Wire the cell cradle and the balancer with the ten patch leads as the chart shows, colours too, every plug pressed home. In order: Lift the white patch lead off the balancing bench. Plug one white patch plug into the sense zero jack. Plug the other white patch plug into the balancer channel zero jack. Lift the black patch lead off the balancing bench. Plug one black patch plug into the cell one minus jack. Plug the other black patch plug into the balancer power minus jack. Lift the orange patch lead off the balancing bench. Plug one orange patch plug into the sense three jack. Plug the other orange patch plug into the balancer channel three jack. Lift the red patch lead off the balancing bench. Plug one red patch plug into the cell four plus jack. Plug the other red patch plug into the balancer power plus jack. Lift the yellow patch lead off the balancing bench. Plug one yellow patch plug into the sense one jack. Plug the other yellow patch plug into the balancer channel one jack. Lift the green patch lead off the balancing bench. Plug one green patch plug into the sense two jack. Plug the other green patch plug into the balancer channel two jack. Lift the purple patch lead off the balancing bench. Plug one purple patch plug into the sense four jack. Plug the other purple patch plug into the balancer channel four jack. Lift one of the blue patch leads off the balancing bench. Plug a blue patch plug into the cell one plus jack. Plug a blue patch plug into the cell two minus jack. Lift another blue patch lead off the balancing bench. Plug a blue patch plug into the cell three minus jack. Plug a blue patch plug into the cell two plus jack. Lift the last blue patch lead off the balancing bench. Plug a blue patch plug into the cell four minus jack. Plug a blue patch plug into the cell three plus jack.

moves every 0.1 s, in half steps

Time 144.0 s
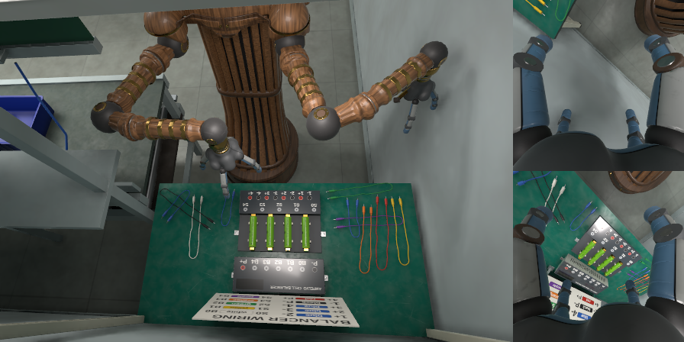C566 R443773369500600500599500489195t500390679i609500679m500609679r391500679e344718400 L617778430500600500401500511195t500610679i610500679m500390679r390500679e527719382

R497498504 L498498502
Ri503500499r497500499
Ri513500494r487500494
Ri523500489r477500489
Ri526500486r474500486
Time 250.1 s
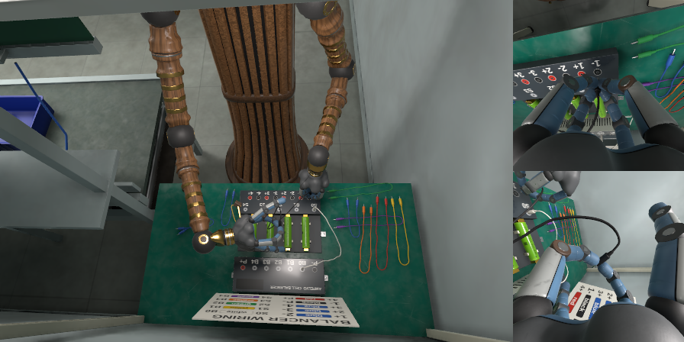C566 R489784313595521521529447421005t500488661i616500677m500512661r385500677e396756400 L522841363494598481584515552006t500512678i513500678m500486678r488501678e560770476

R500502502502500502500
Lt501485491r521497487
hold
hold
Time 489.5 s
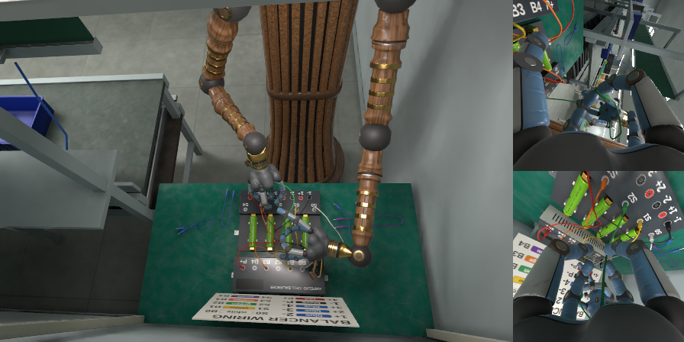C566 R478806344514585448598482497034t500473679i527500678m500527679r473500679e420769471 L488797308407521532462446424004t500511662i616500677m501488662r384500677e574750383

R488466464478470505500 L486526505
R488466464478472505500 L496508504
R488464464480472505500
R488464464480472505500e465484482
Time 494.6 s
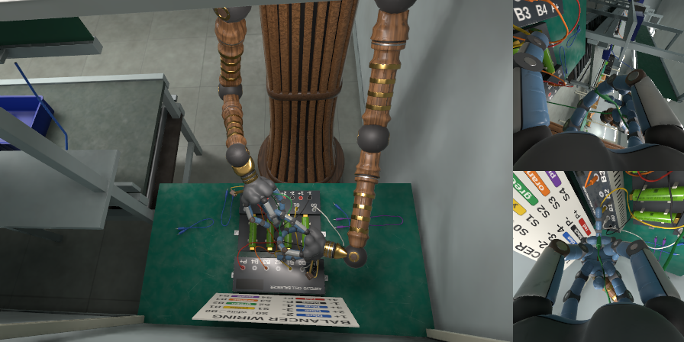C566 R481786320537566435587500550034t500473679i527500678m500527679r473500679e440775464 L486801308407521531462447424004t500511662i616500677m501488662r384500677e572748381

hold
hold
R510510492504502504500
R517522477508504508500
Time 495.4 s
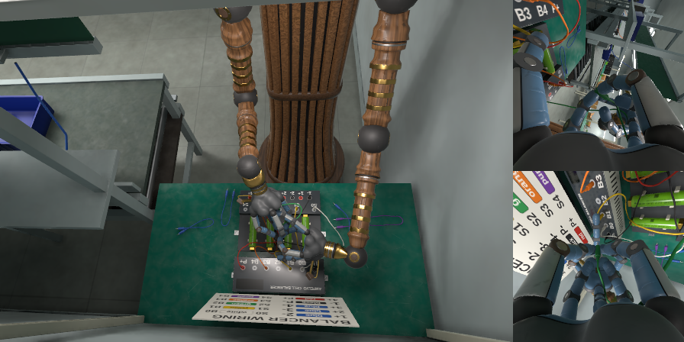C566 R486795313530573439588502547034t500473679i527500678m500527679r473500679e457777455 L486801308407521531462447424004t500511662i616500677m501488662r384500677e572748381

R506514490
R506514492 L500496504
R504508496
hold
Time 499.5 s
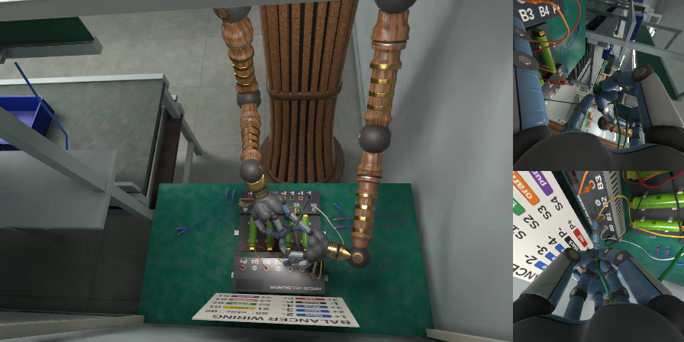C566 R487797311530574439589503546005t500488680i511500681m501513680r487503682e460777453 L490800307407521531462446424027t500521663i641500662m498474665r356500660e574748381

L538478490i510501490m502505498r493501493
L547462488i510501490r498500498
L559450485i509501490r500499500
L569442481i508500491
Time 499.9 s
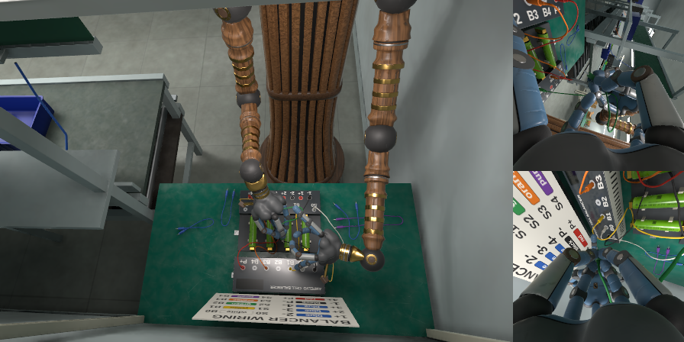C566 R487797311530574439589503546005t500488680i511500681m501513680r487503682e460777453 L500793303407521531463447424022t500520663i647500656m500479663r353500657e579749381

R500500496504498502500 L565444481i504500495m500501500r500500499
R497506486508492506500 L551454486i499500500
R497510478514488509500 L532470493i498500502
R495512470519486511500 L512486497r497500498
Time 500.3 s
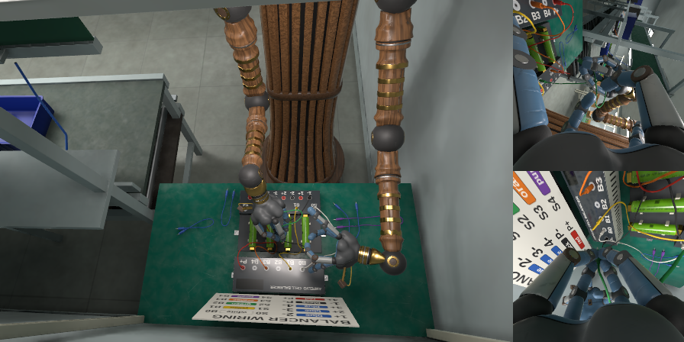C566 R486799308530578446586503551005t500488680i511500681m501513680r487503682e472775445 L511783299407522531462446424021t500520663i644500659m500480663r358500661e584748380

R494510466521484511500 L502496502r497500497
R494512462523482513500 Li503500497r496500496
R494514456525480515500 Lr498500498
R492514454527478517500
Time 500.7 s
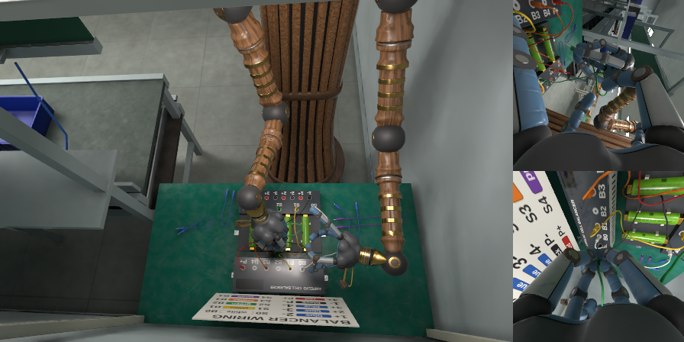C566 R486803299530589464577500564005t500488680i511500681m501513680r487503682e490766423 L512783299407521531462446424021t500520663i643500660m500480663r354500658e584748380

R492512454527478517500 Li504500496
R494512454525480517500
R492516454525480517500
R492524458525480515500
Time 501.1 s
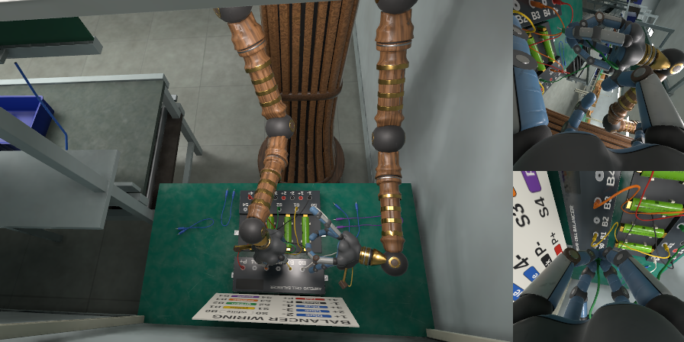C566 R484807289523597489565494576005t500488680i511500681m501513680r487503682e492752398 L512783299407521531462446424021t500520663i643500660m500480663r354500657e584748380

R494532462521482513500
R495550476515488511500
R496568490506494506500
R498570500500498502500
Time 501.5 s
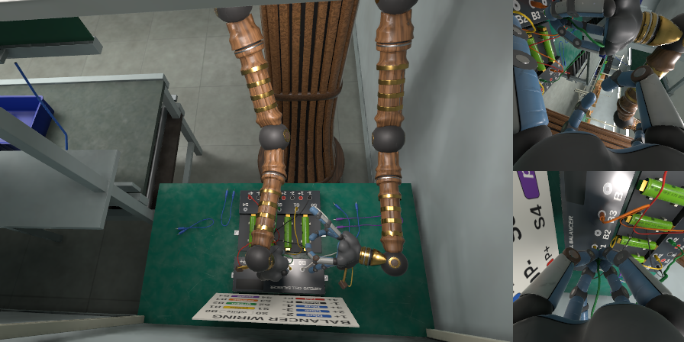C566 R482819283516599504557487581005t500488680i511500681m501513680r487503682e486742384 L512783299407521531462447424021t500520663i643500660m500480663r354500657e584748381

R500562504
R502540506
R500514504
hold
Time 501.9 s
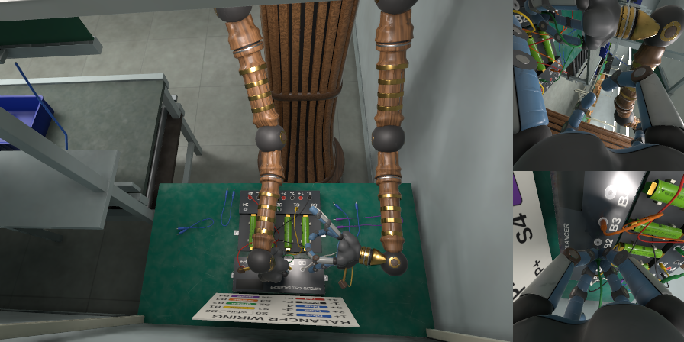C566 R482828283516599503557488581005t500488680i511500681m501513680r487503682e484742384 L512783299407521531462446424021t500520663i643500660m500480663r354500657e584748381

hold
hold
hold
R498498504 L498498504
R496498504 L496498504
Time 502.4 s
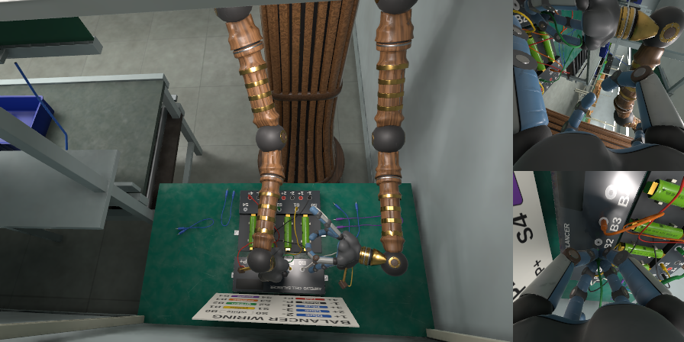C566 R482828283516599503558488581005t500488680i511500681m501513680r487503682e484742384 L512783299407521531462446424021t500520663i643500660m500480663r354500657e584748380

hold
hold
R498502504
R498508504498500502500
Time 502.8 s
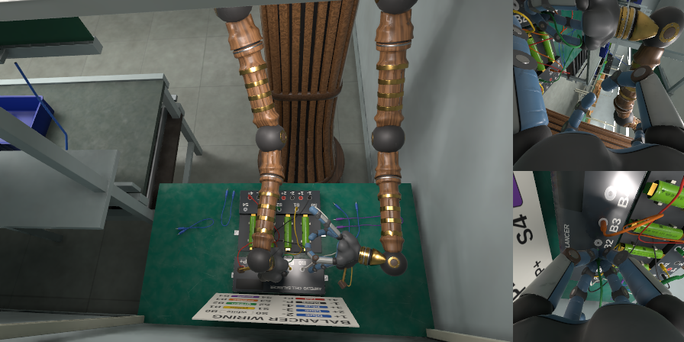C566 R482829283516599503558488581005t500488680i511500681m501513680r487503682e484742384 L511783299407521531462446424021t500520663i643500660m500480663r354500657e584748380

R498512504
R500510504496500502500
R498506502
hold
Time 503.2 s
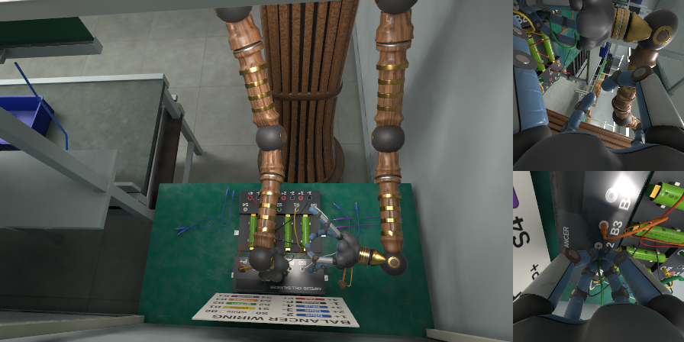C566 R482831283514599501558491581005t500488680i511500681m501513680r487503682e484744386 L511783299407521531462446424021t500520663i643500660m500480663r354500657e584748381

R498498504
L498498504
R500498504502500500500
R502500502506500504500
R502502502508500510500
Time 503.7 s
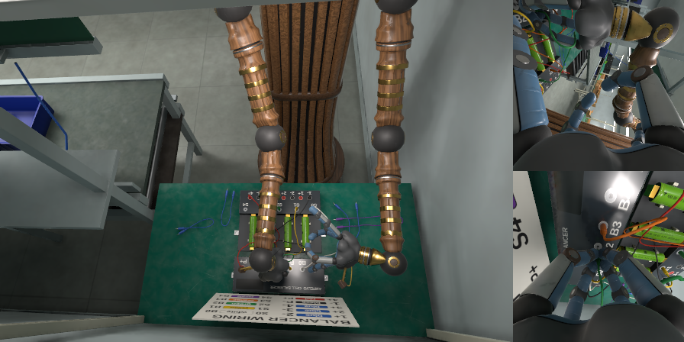C566 R482832283513599503558490581005t500488680i511500681m501513680r487503682e483742384 L511783299407521531462446424021t500520663i643500660m500480663r354500657e584748381

R502502502506500510500
R500504504504500506500
R498504504
R500506504
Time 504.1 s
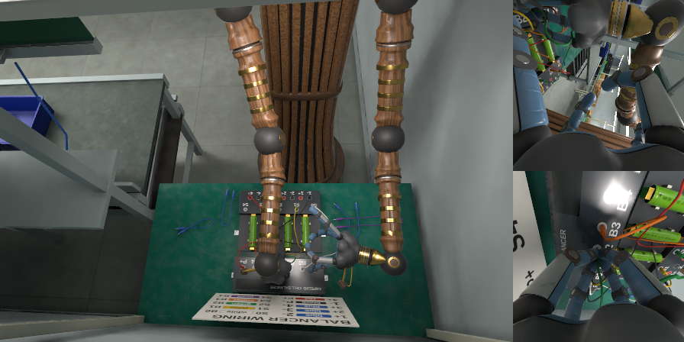C566 R482833283508599507558489581005t500488680i511500681m501513680r487503682e483739381 L511783299407521531462446424021t500520663i643500660m500480663r354500657e584748381

R500508504
R498510504
hold
hold
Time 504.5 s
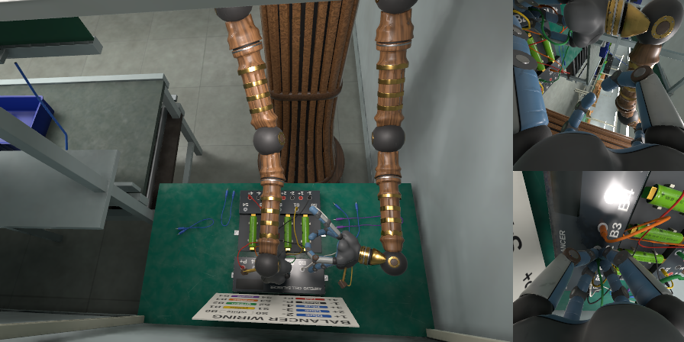C566 R482834283508599507558489581005t500488680i511500681m501513680r487503682e482738380 L511783299407521531462446424021t500520663i643500660m500480663r354500657e584748381

hold
hold
R498506504500500498500t500523485i465500475m499468478r536497475
R498512504498500496500t500525484i462500472m499465475r539497472
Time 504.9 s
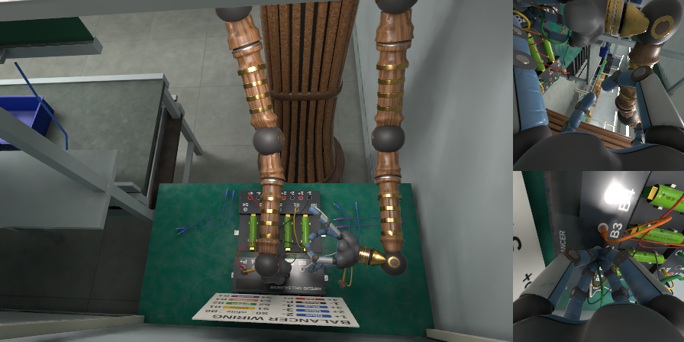C566 R482835283509599507558489581005t500488680i511500681m501513680r487503682e482738380 L511783299407521531462446424021t500520663i643500660m500480663r354500657e584748381

R498516506498500496500t500526483i462500471m499465474r540497471
R498520506500500496500
R498520506
hold
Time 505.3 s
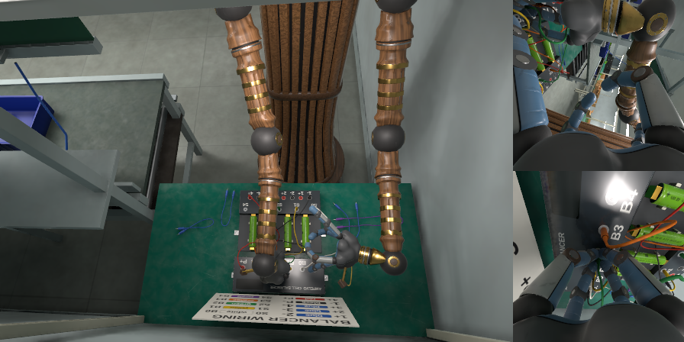C566 R482836283512599506558488581005t500489680i511500681m501513679r487504681e480737379 L511783300407521531462446424021t500520663i643500660m500480663r354500657e584748380

R500510506
hold
Rt500525484i462500472m499465475r539496472 L500500504
Rt500516489i474500481m499476483r528496480 L502514508500498492500
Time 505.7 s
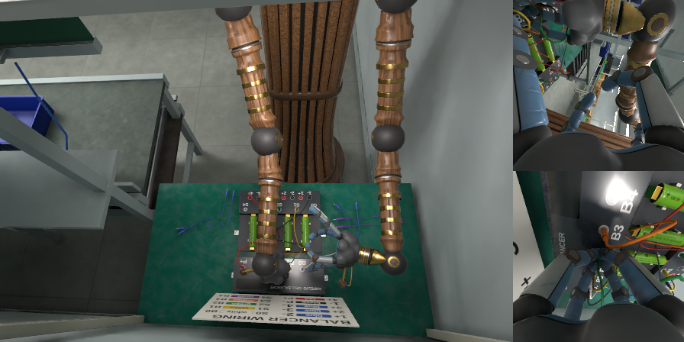C566 R482836283512599506558488581005t500488680i511500681m501513679r487504681e480738379 L511784300408522531462447424021t500520663i643500660m500480663r354500657e584748380

Rt500499496i499500494m499497494r503496493 L507532514499494484500
R500506506t500487500i518500500m499512499r485496499 L513552519499492476500e517524529
R500498506t500484501i516500499m498515501r486496499 L519564523499490470500
R500490504t500485501i516501500m498516502r485497500 L527568525496490466500
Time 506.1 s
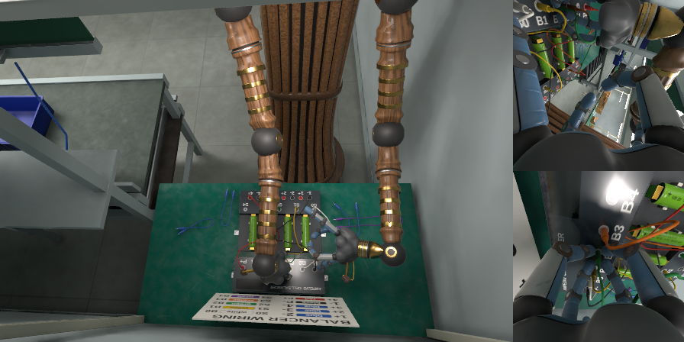C566 R482837283512599506558488581029t500475679i524500679m500523678r476500679e480738379 L515797303412540525457454422021t500520663i643500660m500480663r354500657e587754388

R498484506t500498500i502501500m499504502r498499500 L531568529496490464500
R498474506t500498499i503500500m500504500r497500500 L535564528498490466500
R500464504t500497500i503500500m501503500r497500500 L541564528498490466500
R502452506t500490500i510500500m501510500r490500500 L547562528496490464500
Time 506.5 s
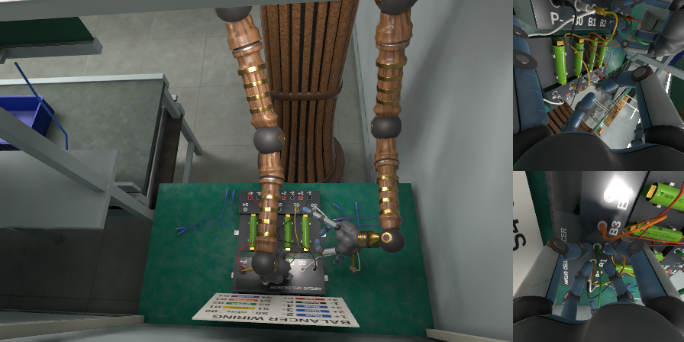C566 R482831283512599506558488581039t500470679i529500679m500529679r471500679e482740381 L525813308424563517453465419021t500520663i643500660m500480663r354500657e589762400

R504442510t500491500i510500500m500510500r490500500e520498505 L551558528496490464500
R509428518 L553552528498490464500
R515414525 L557550529498490464500
R519408531 L563546531496490464500
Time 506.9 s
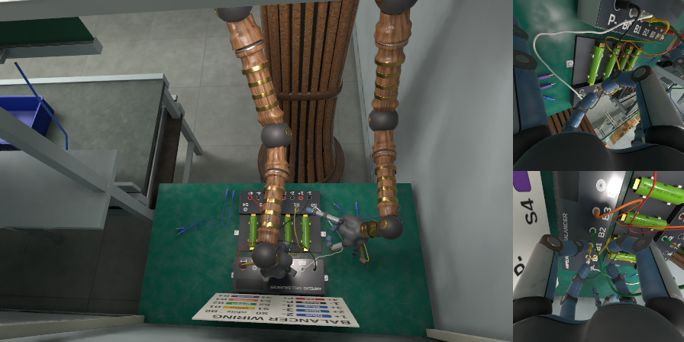C566 R485813287512599505558489581055t500463678i538500679m500538679r463500679e488744387 L539826314442581510452476416021t500520663i643500660m500480663r354500657e590767410

R520412533 L566542533496490464500
R517428527e522496505 L568538535498490464500
R513446519e518490497 L572534535498490464500
R507472512e508490492 L576528535498490464500
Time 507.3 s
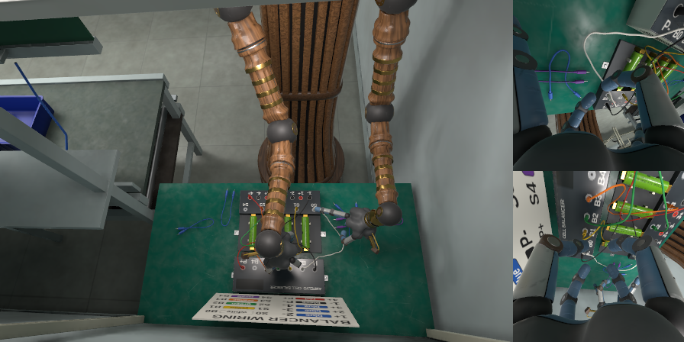C566 R489799292511599505558489581056t500463678i538500679m500538679r462500679e494746391 L556835321465594504454486412021t500520663i643500660m500480663r354500657e589772422

Re500490490 L576524537498492462500
L576518539498490462500
L576516539498490464500
L568532535501492468500
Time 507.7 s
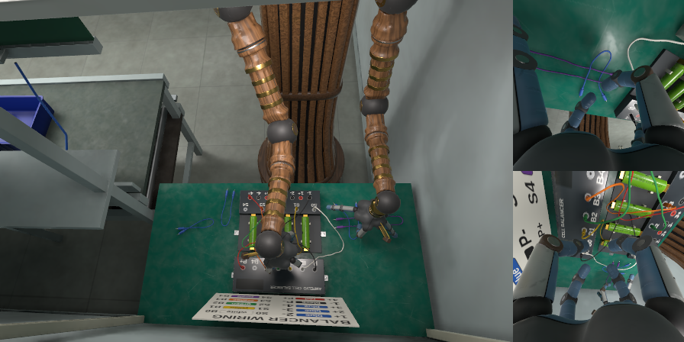C566 R489799292512599506558488581056t500463678i538500679m500538679r462500679e494745391 L574840329491600500459496409021t500520663i643500660m500480663r354500657e587775432

L551550530501494474500
R498498502 L529556519
L508550506500500494500
L500530502
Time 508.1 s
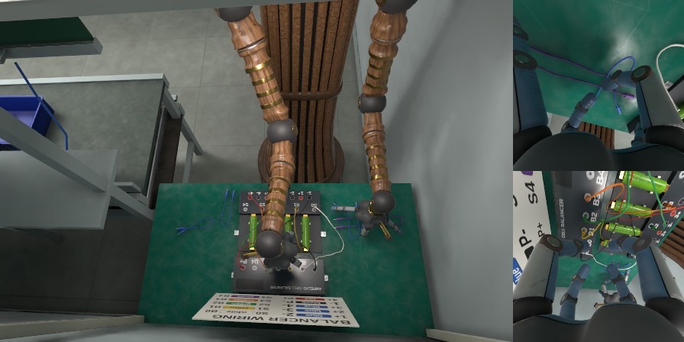C566 R489799292512599506558488581056t500463678i538500679m500538679r462500679e494745391 L580851332500600501461501408021t500520663i643500660m500480663r354500657e585775436

L498508502
hold
hold
hold
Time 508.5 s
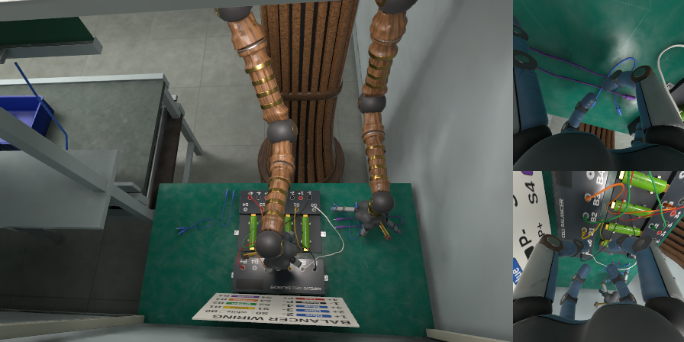C566 R489799292512599506558488581056t500463678i538500679m500538679r462500679e494745391 L580851332500600500461500408021t500520663i643500660m500480663r354500657e585775436

hold
hold
L504520500t500496500i503500497m500503500
L510540498t500497498i502500498m500504497r501500501
L510542498498498500500t500498500i503500497m500502500r500500501
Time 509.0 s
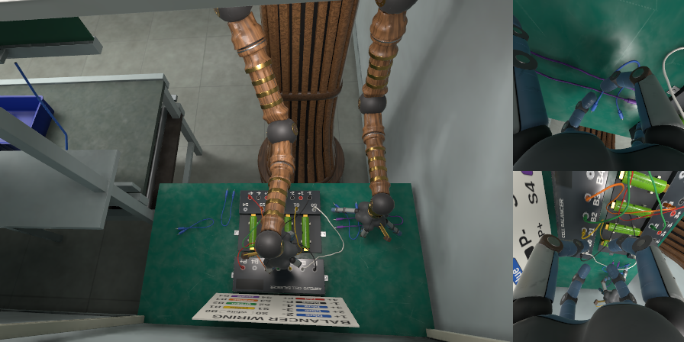C566 R489799292512599506558488581056t500463678i538500679m500538679r462500679e494745391 L581856331500600501461501408016t500518662i643500661m500482663r354500657e586775435

L508534498t500498499i503500498m500504498r501500501
L504526500t500495497i499500500m500508495r505500505
L500520502t500499500i503500497m500501500r501500500
L498516502m500498502r497500497
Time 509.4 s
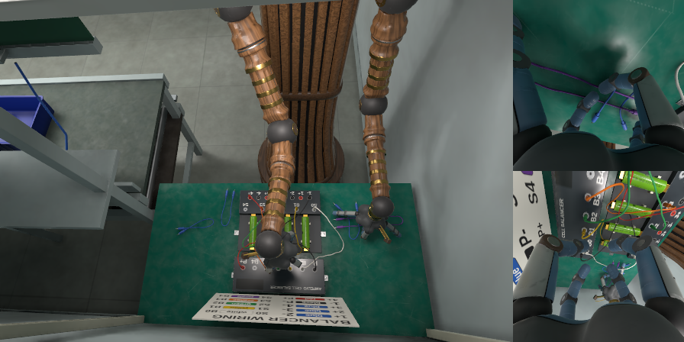C566 R489799292512599506558488581056t500463678i538500679m500538679r462500679e494745391 L582863331500600500462500408007t500514660i643500660m500488659r358500661e586775434

L498514502t500503503r496500496
L498508502
Lt500501501
Lm500499501
hold
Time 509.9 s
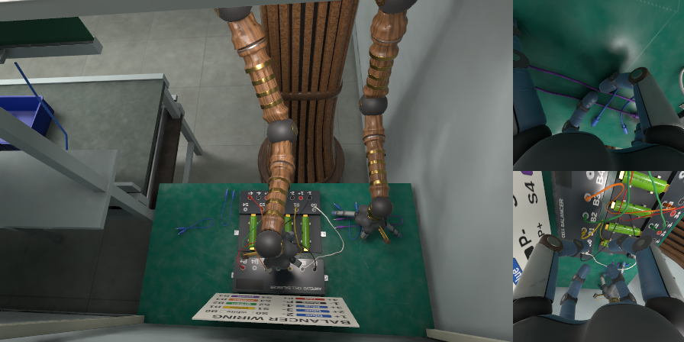C566 R489799292512599506558488581056t500463678i538500679m500538679r462500679e494745391 L582865330500600500462500408012t500516662i646500658m500484662r354500657e586775434

Lt500499501m500501501
Lt500496501m500504501
hold
Lt500496501m500504501
Lt500496500m500504500
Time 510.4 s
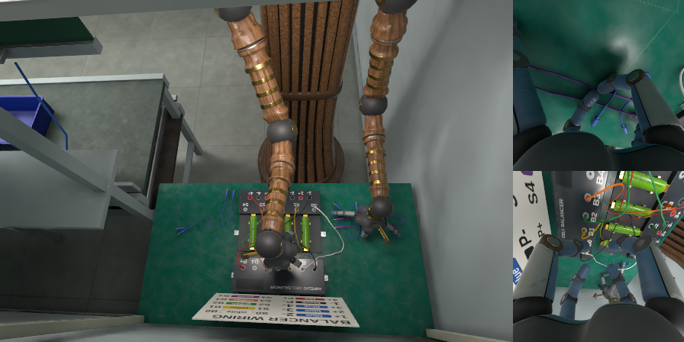C566 R489799292512599506558488581056t500463678i538500679m500538679r462500679e494745391 L582865330500600500462500408004t500511663i646500658m500488663r354500657e586775434

Lt500496500m500504500
Lt500495500m500505500
hold
Lt500496500m500505501
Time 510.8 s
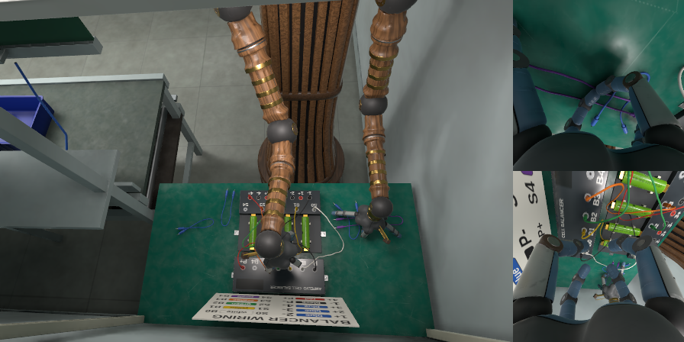C566 R489799292512599506558488581056t500463678i538500679m500538679r462500679e494745390 L582865330500600500462500408000t500508663i646500658m500491663r354500657e586775434

Lt500495500m500506501
Lt500498498m500504497r501500501
Lt500494495i495500504m500508493r505500504
Lt500491493i492500506m500513490r508500506
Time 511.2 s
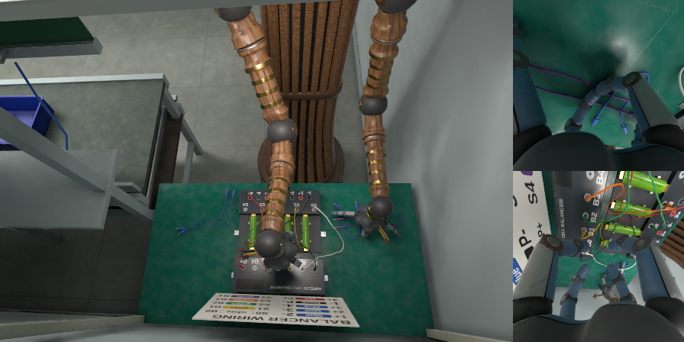C566 R489799292512599506558488581056t500463678i538500679m500538679r462500679e494745390 L582865330500600500462500408000t500507663i643500660m500491663r357500660e586775434

Li492500506r508500506
L500502504i492500506r508500506
L504494502i492500506r508500506
L506482502i492500505r508500505
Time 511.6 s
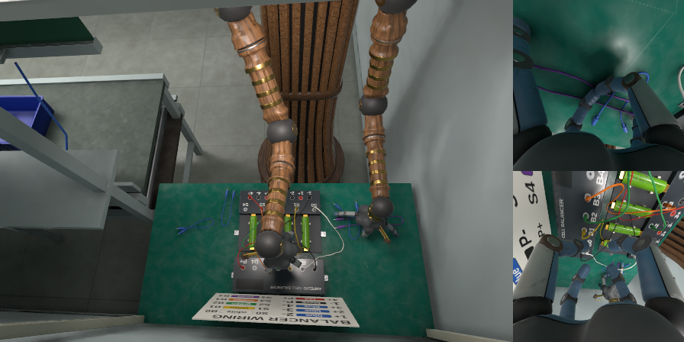C566 R489799292512599506558488581056t500463678i538500679m500538679r462500679e494745390 L583864330500600500462500408000t500507665i634500667m500491664r366500667e586775434

L508474500i492500505r508500505
L510470500i492500505r508500505
L512468497500502500500i492500505r507500504
L514466495i492500504r507500504
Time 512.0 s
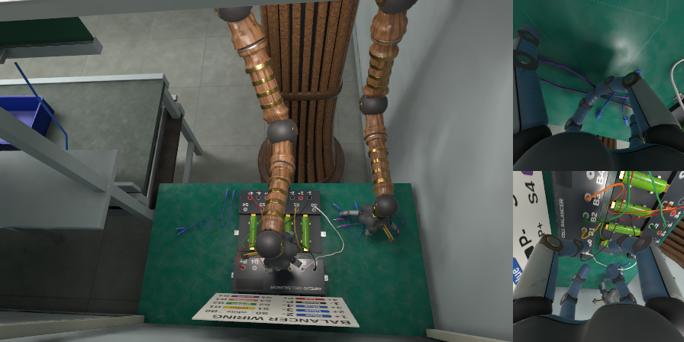C566 R489799292512599506558488581056t500463678i538500679m500538679r462500679e494745391 L585857329500600500461499408000t500507665i624500673m500491665r376500672e586775434

L520462489500502500500i492500504r507500504
L525458485500504500500i493500504r506500503
L525456483500504500500r506500503
L521458481502504500500
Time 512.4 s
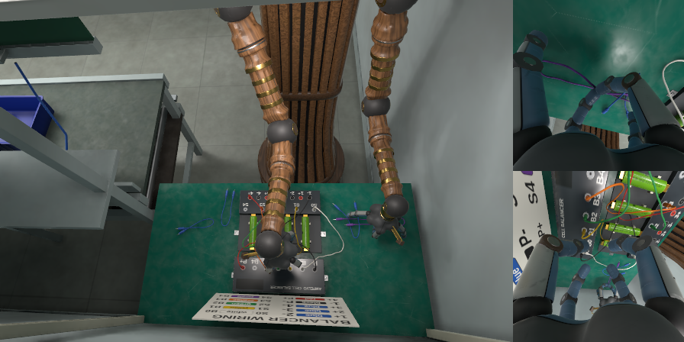C566 R489799292512599506558488581056t500463678i538500679m500538679r462500679e494745391 L591848326499600499458499409000t500507665i616500677m500491665r383500676e588774432

L517458475502506500500e526488463
L512458465500508498500
L506462460500508498500
L496466452500508500500
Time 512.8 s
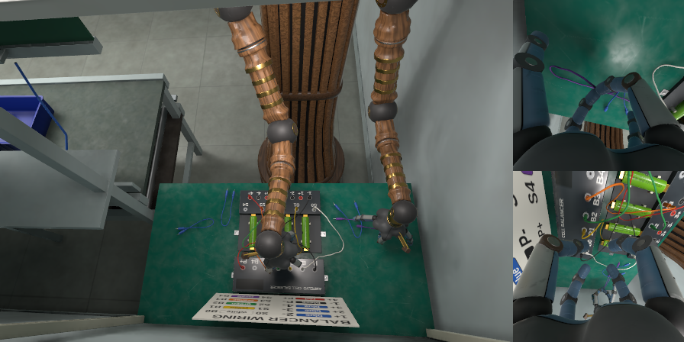C566 R489799292512599506558488581056t500463678i538500679m500538679r462500679e494745391 L593840317500600500453500412000t500507665i616500677m500491665r384500677e593772424

L492468448500510500500
L490468448500510500500
L490472454500508502500
L492476460498508502500
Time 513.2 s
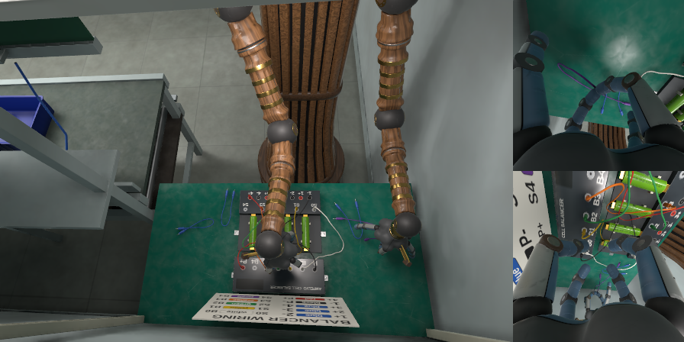C566 R489799292512599506558488581056t500463678i538500679m500538679r462500679e494745391 L592834306500600500447500415000t500507665i616501677m500491665r384500677e596767412

L495484478498504500500
hold
hold
hold
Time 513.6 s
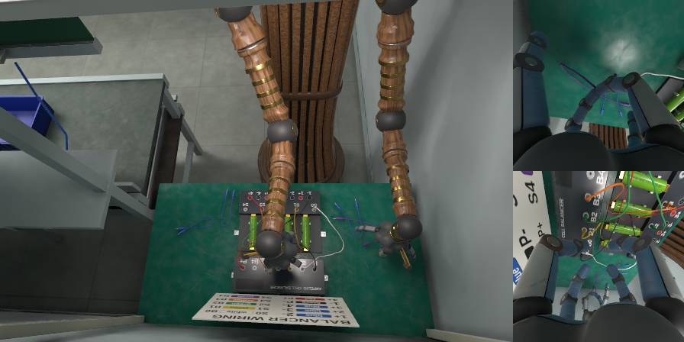C566 R489799292512599506558488581056t500463678i538500679m500538679r462500679e494745391 L591833304500600500446500416000t500507665i616500677m500491665r384500677e596766409

hold
hold
hold
hold
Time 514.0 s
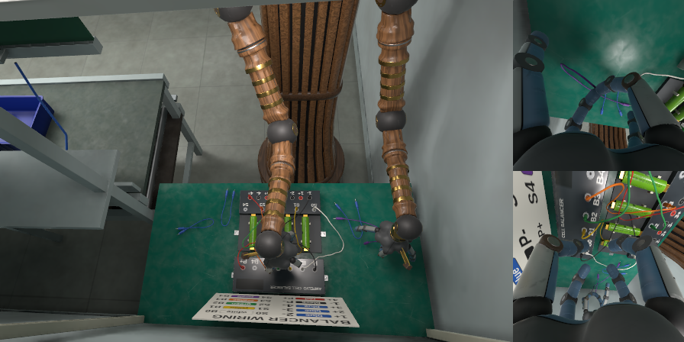C566 R489799292512599506558488581056t500463678i538500679m500538679r462500679e494745391 L591833304500600500446500416000t500507665i616500677m500491665r384500677e596766409

L496510490500504500500
L493524478500506500500
L495530474500506500500
L499532474498506500500
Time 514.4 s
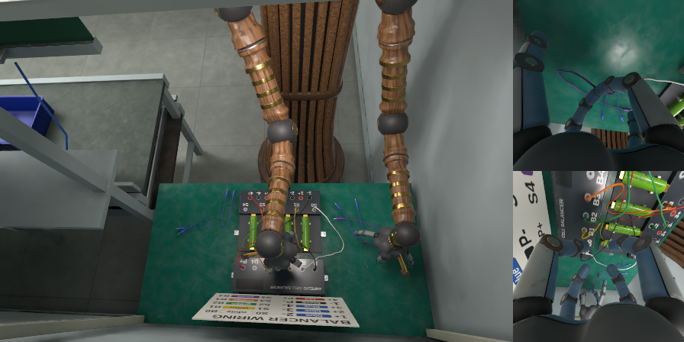C566 R489799292512599506558488581056t500463678i538500679m500538679r462500679e494745391 L591839299500600500443500418000t500507665i616500677m500491665r384500677e597763404

L507534478498504500500
L513536481498504500500
L519540483498504500500
L523540483
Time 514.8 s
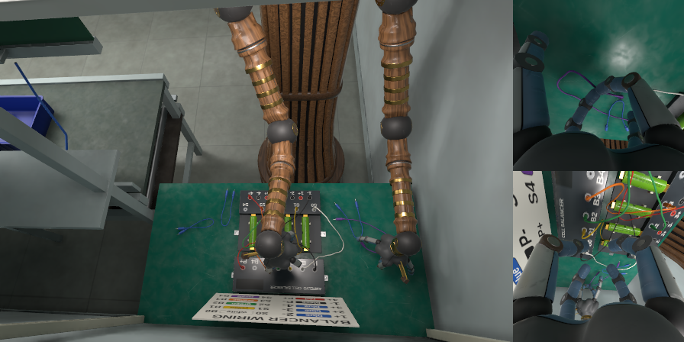C566 R489799292512599506558488581056t500463678i538500679m500538679r462500679e494745391 L594848294500600500440500420000t500507665i616500677m500491665r384500677e597760398

L525538485498502500500
L523536485
L520532489498502498500
L514528491
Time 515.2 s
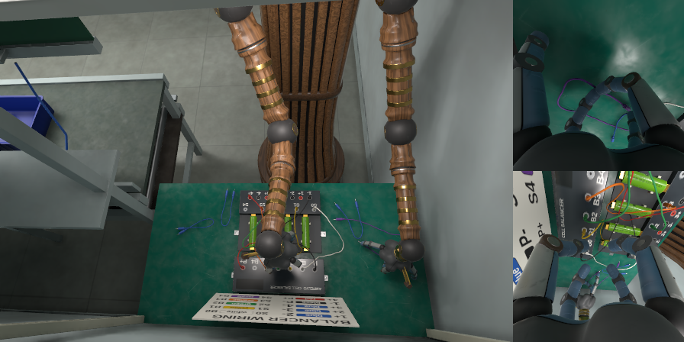C566 R489799292512599506558488581056t500463678i538500679m500538679r462500679e494745391 L599857290500600500439500421000t500507665i616500677m500491665r384500677e598755391

L512524493
L510522496
L508522496
L508526498
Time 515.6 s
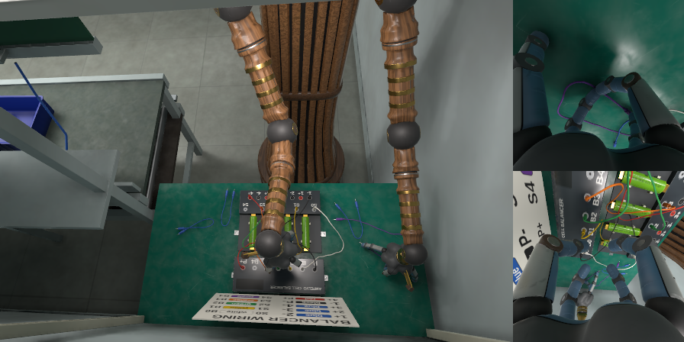C566 R489799292512599506558488581056t500463678i538500679m500538679r462500679e494745391 L601861288498600502439500421000t500507665i616500677m500491665r379500674e598749384

L506522500
Li502500499
hold
hold
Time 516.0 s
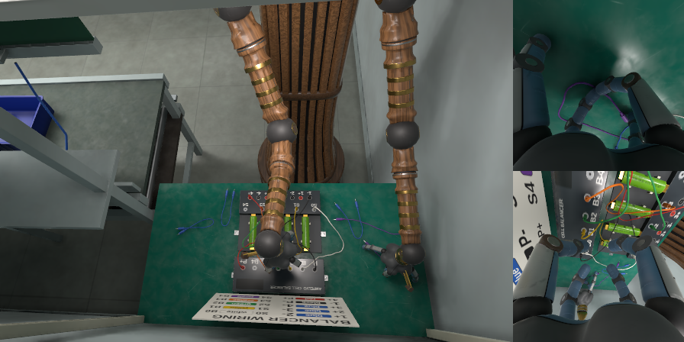C566 R488799292512599506558488581056t500463678i538500679m500538679r462500679e494745391 L602862287501600499439500421000t500507665i612499679m500491665r381500675e598749384

hold
Lt500493493i505501498m500512490r502500501
Lt500500496i511501494m500504494r491500496
Lt500509498i525501486m500494497r480500488
L500512508t500513499i532501480m500488499r484500490
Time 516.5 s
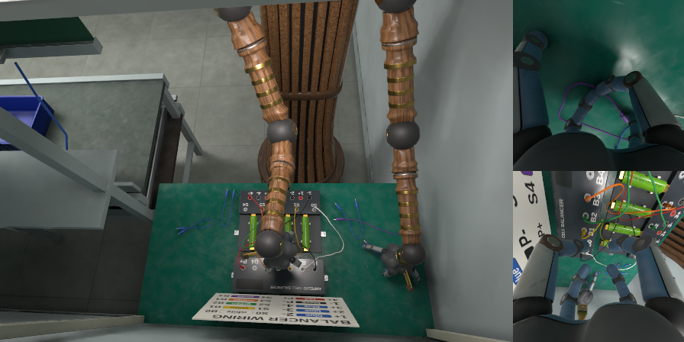C566 R489799292512599506558488581056t500463678i538500679m500538679r462500679e494745391 L602863287500600500439500421000t500509662i622500674m500491662r374500672e598749383

Lt500512501i526500482m500487501r488500492
Lt500506500i515500488m500492501r490500493
Lt500501500i505500496r488500491
Li501500500
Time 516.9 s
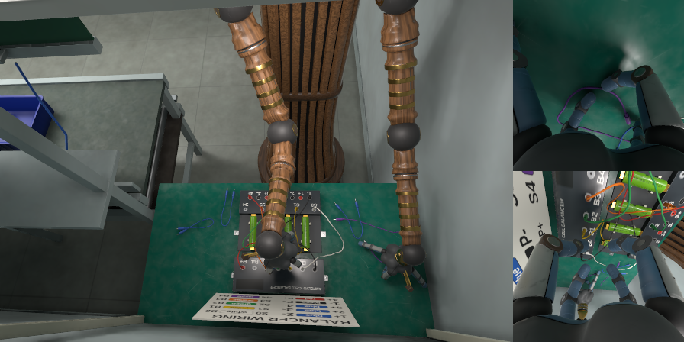C566 R489799292512599506558488581056t500463678i538500679m500538679r462500679e494745391 L602864288500600500439500421021t500521663i648500656m500480662r357500660e598749383

Li498500502r497500497
hold
L498492504
L498484504i501500498
